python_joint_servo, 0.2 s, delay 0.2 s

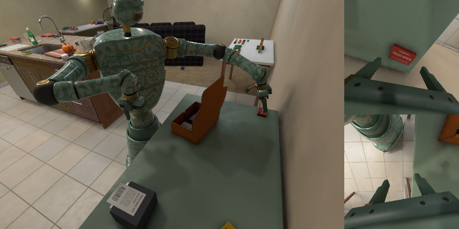R joints 98 30 -93 125 121 -107 166, 367 -86 138, 0 0 -100, 60 80 0, 69. L joints 69 75 -71 66 95 -73 63, 492 669 61, 23 25 -94, -75 66 -1, 105. Torso joints 289. Base. Camera 1040 -147 638, -74 29 -60, 39 92 -5
right.servo_j([1.709, 0.529, -1.623, 2.183, 2.109, -1.859, 2.892])
right.gripper.move(0.069)
left.servo_j([1.203, 1.315, -1.243, 1.146, 1.650, -1.270, 1.106])
left.gripper.move(0.105)
torso.move(0.289)
base.move(0.000, 0.000, 0.000)

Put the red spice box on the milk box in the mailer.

left.servo_j([1.179, 1.321, -1.215, 1.115, 1.703, -1.209, 0.823])
